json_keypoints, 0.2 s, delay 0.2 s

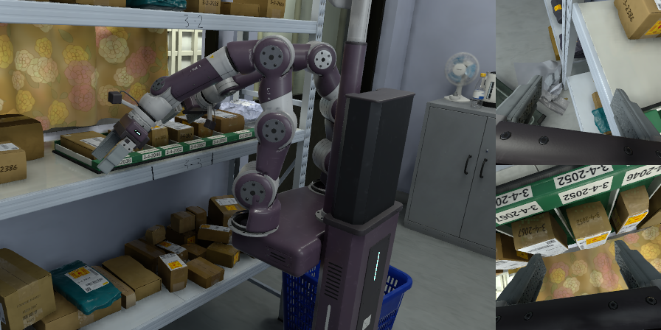R 450 102 640, 80 5 -60, 3 99 12, 94. L 331 447 602, 30 63 -72, 90 -43 0, 94. Base. Camera -588 1042 956, 59 -74 -31, -76 -64 7
{"right": {"points": [353.6, 96.4, 711.4, 448.3, 45.7, 633.2, 451.1, 158.9, 646.3]}, "left": {"points": [294.7, 372.0, 688.3, 382.3, 422.5, 602.2, 279.7, 471.7, 601.9]}, "base": [0.0, 0.0, 0.000]}

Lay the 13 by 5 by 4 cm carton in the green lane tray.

{"right": {"points": [286.9, 26.0, 687.6, 380.7, -24.6, 608.2, 383.2, 88.7, 620.9]}, "left": {"points": [294.2, 371.3, 688.7, 381.9, 422.0, 602.8, 279.3, 471.1, 602.4]}}
